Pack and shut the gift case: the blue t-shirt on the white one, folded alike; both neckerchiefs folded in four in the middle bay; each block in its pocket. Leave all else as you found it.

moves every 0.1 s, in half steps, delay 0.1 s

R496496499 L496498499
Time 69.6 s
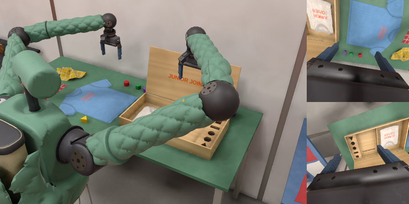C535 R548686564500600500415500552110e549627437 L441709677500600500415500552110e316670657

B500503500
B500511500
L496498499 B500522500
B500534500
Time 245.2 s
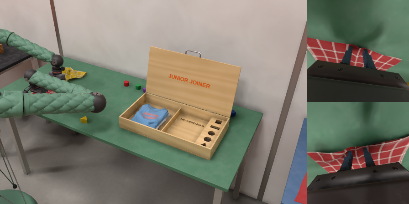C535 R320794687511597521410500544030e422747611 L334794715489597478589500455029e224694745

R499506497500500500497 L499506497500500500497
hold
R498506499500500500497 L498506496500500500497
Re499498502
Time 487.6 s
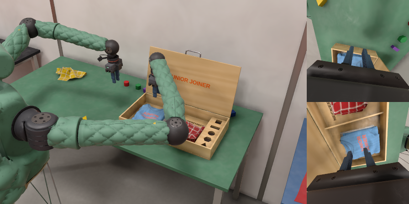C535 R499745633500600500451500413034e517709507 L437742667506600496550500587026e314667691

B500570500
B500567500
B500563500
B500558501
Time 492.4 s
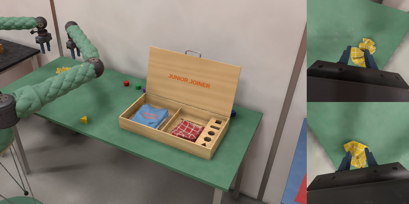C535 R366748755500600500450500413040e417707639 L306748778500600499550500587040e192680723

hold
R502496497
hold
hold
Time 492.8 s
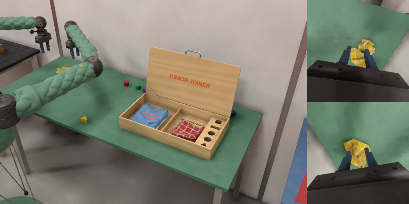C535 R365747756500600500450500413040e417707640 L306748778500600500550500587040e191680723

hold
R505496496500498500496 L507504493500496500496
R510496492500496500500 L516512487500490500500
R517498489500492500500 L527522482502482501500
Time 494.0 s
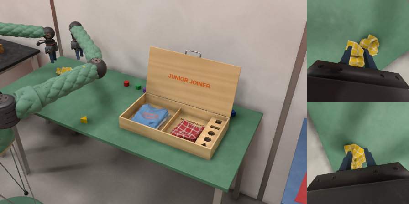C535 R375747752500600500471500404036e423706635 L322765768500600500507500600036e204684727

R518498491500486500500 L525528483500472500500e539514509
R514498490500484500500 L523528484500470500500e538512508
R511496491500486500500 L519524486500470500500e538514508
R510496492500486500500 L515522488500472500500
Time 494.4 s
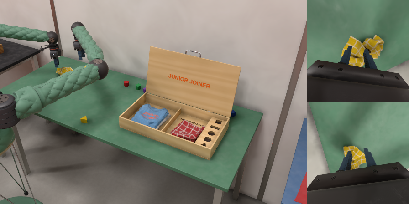C535 R378747750500600500482500402036e425706633 L327773765500600500483500598036e209684728

R510496492500484500500 L512524489500472500500
R512496489500482500500 L514536490500476500500
R515498488500482500500 L517548489500482500500
R516498487500478500500 L517556489500482500500e538530508
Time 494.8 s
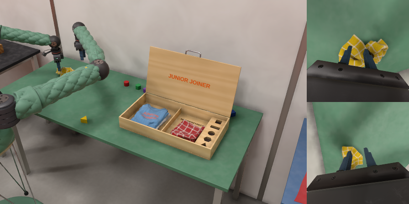C535 R381748749500600500496500400036e427707631 L330782764500600499466500594036e213688729

R515498488500476500500 L513556492501482498500
R511496491500482500500 L506550494501488498500
R507496493500488500500 L501542496
R504496493500492500500 L499532497
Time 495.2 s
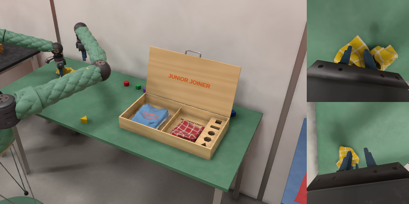C535 R383748747500600500509500400036e429707630 L331793763501600500459501591036e216693730

R503496495500494500500 L501522498
L501510498
hold
hold
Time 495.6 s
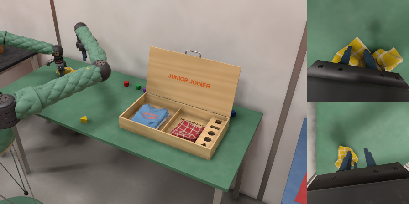C535 R383747747500600500510500401036e429707629 L331795763500600500460500591036e216695730

hold
hold
R502498497
hold
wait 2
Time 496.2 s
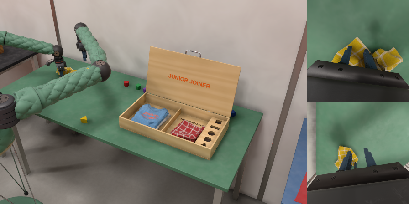C535 R384748747500600500510500401036e429707629 L332795763500600500460500591036e217695730

L499504497500500500497
L499504497500500500508
hold
L499504497500500500497
hold
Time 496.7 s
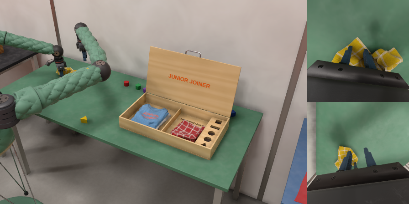C535 R384748747500600500510500401036e429707629 L332795763500600500460500591030e217695730

hold
L499504497500500500497
hold
L499504497500500500497
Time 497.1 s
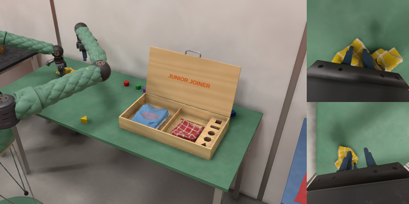C535 R384748747500600500510500401036e429707629 L332795763500600500459500591025e217695730

hold
L499504497500500500497
hold
L498504496500500500497
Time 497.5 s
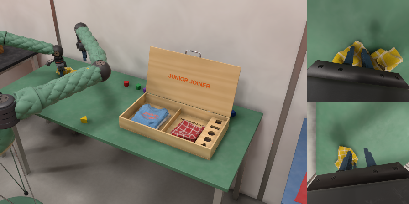C535 R384748747500600500510500401036e429707629 L332795763500600500459500591022e217695730

hold
L499504497499500502497
hold
L499504497500500500497
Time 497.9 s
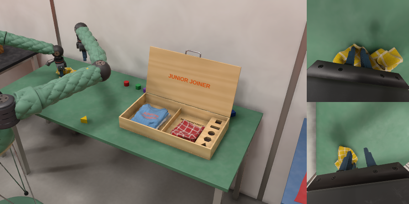C535 R384748747500600500510500401036e429707629 L332795763500600500459500591017e217695730

hold
L498504496500500500497
hold
L499504497500500500497
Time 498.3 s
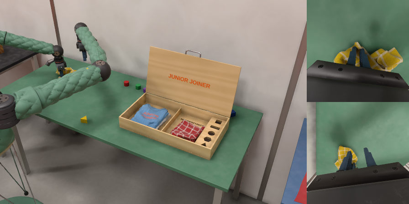C535 R384748747500600500510500401036e429707629 L332795763500600500459500591012e217695730

hold
L499504497500500500497
hold
hold
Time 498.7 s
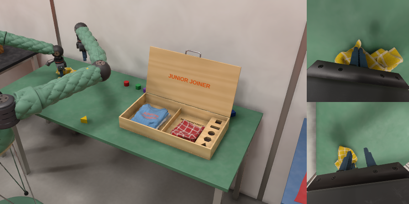C535 R384748747500600500510500401036e429707629 L332795763500600500459500591002e217695730

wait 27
L498502499500500500497
L498500499
L499498497
L498496496500500500507
hold
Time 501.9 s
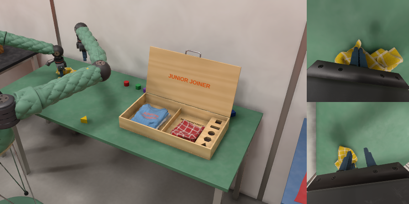C535 R384748747500600500510500401036e429707629 L332794763501600500459500591002e216695730

L499496497
hold
hold
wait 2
L498486496502496501500e516498501
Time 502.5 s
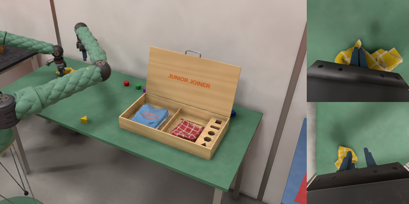C535 R384748747500600500510500401036e429707629 L332794763501600500459500591002e216695730

L497476493502494501500
L494470484500490500500
L489470476500486500500
L488474475500478500500
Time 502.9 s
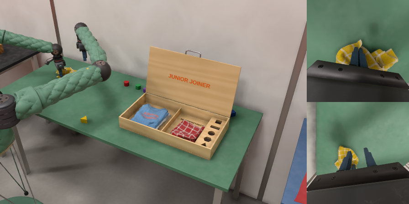C535 R384748747500600500510500401036e429707629 L330789761500600500453500588002e214691730

L490482472499474502500
L491490470499470502500e504498501
L493492467500468500500e504498501
L493492464500468500500e504500501
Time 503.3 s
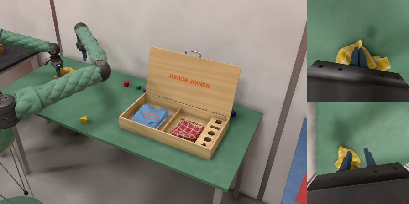C535 R384748747500600500510500401036e429707629 L328787755500600500435500576002e211689729

L491494456500468500500e500502500
L492494454500468500500e500500500
L493494452500468500500
L494494451500468500500
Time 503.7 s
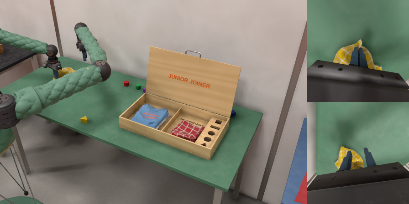C535 R384748747500600500510500401036e429707629 L326787746500600500418500558002e208687728

L494494451500468500500
L495496453499468502500
L495496453499468502500e511502502
L494498451500472500500e509498501
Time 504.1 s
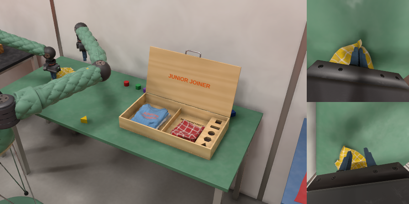C535 R384748747500600500510500401036e429707629 L325786735500600500406500534002e207686728

L495498449500474500500
L496500445500472500500
L498498446500472500500
L499500447500474500500
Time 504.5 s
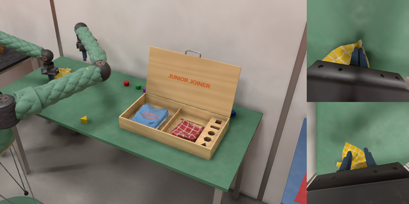C535 R384748747500600500510500401036e429707629 L324787725500600500401500517002e207684728

L500500450498474499500e515500503
L499502447500472500500e517502504
L498500448500474500500e517506504
L496500447500478500500
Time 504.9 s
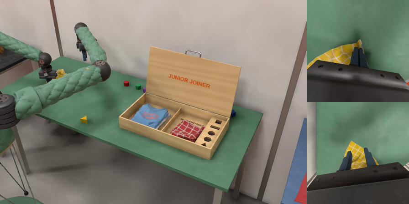C535 R384748747500600500510500401036e429707629 L324787714500600500400500497002e208684728

L498500446500484500500
L498500446499486502500
L500500450499486502500
L499500454500488500500e519502503
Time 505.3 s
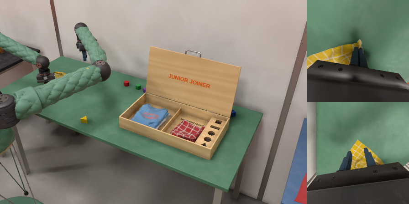C535 R384748747500600500510500401036e429707629 L324788702500600500401500484002e210684728

L499500458500488500500
L499500466500490500500
L499500476500494500500
L499498487500496500500
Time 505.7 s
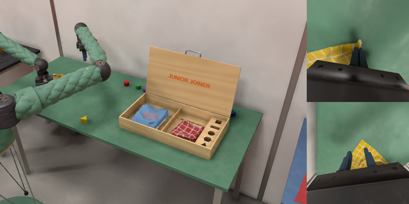C535 R384748747500600500510500401036e429707629 L323789696500600500402500478002e212683728

hold
hold
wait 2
L502498497
hold
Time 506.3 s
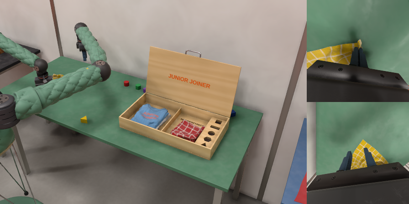C535 R384748747500600500510500401036e429707629 L323789696500600500403500477002e212683728

L501498498
L501498498
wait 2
R496508495 L501496498
R491520492 L503496499500502500500
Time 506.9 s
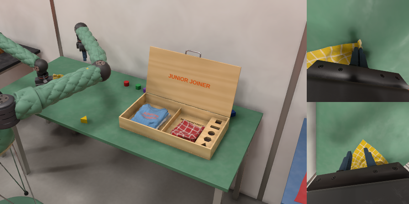C535 R383748747500600500510500401036e429707629 L324789696500600500403500478002e213684728

R488534490502502501500 L504496501
R484542487e496528502 L504498501500504500500
R482552483500502500500e494530506 L506498502
R479552484500502500500e492536504 L505496503500504500500
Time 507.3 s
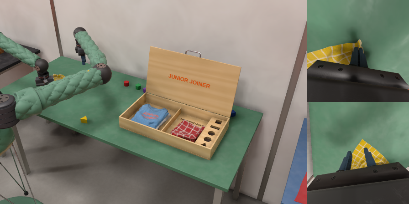C535 R380758745500600500509500400036e430712628 L325789697500600500402500480002e213683728

R477554485500504500500e491538506 L505496503500504500500
R477554485 L505496503503504499500
R479556484500502500500 L504500501502506501500
R481552485500504500500 L508494503500506500500
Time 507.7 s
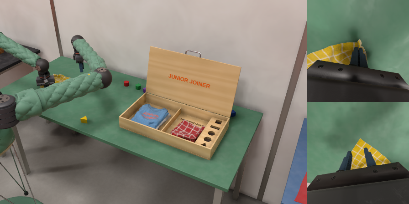C535 R375770742500600500507500400036e430719628 L326789698500600500401500484002e214684728

R482556483 L507496504500506500500
R481558485 L507498504500508500500
R484558487 L505498503500510500500
R488556490e488536504 L505496503500508500500
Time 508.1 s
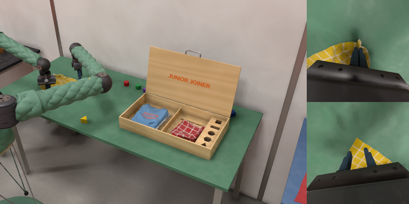C535 R371785739500600500506500400036e430726627 L327789700500600500400500490002e215684729

R493552493e487526508 L505496503500506500500
R498546496
R501534498 L501498498500502500500
R501522498 L501496498
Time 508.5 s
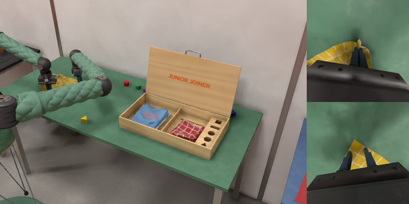C535 R371794739500600500506500400036e429731627 L328788700500600500400500493002e215684729

hold
R501502496
hold
hold
hold
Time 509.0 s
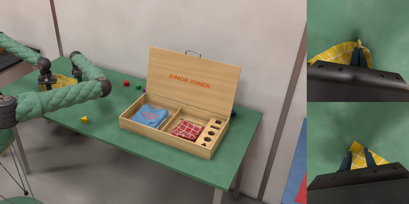C535 R371795739500600500506500400036e429731627 L328788700500600500400500493002e215684729

R501502496500502500497
R501502496500502500508
hold
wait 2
R501502496500500500497
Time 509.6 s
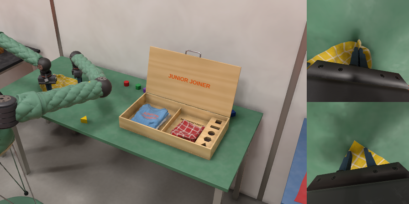C535 R371795739500600500505500400034e429731626 L328788700500600500400500493002e215684729

hold
hold
R499502497500500500497
hold
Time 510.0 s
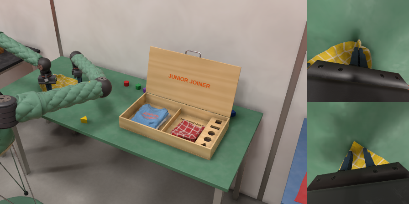C535 R371795739500600500505500400029e429731626 L328788700500600500400500493002e215684729

R499502497500500500497
hold
R501502496500500500497
hold
